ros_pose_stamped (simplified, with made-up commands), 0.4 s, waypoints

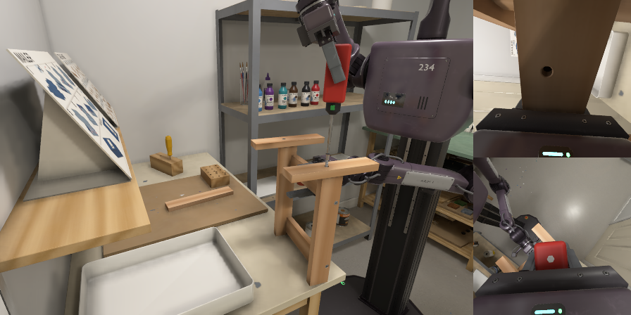R 509 9 536, -21 36 -91, 87 50 0, 42. L 503 -91 259, 95 -31 -1, -1 1 -100, 59. Base. Camera 1006 320 574, -57 -74 -36, -79 61 -1
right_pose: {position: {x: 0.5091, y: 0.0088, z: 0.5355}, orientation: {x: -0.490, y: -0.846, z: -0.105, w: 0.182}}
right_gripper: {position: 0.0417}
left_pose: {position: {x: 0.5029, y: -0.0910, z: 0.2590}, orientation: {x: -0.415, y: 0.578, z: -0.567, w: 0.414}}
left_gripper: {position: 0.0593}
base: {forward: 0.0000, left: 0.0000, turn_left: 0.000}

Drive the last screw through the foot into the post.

right_pose: {position: {x: 0.5084, y: 0.0094, z: 0.5343}, orientation: {x: -0.490, y: -0.846, z: -0.105, w: 0.183}}
right_gripper: {position: 0.0317}
left_pose: {position: {x: 0.5015, y: -0.0922, z: 0.2504}, orientation: {x: -0.409, y: 0.583, z: -0.562, w: 0.422}}
left_gripper: {position: 0.0493}
base: {forward: -0.0001, left: 0.0001, turn_left: 0.000}
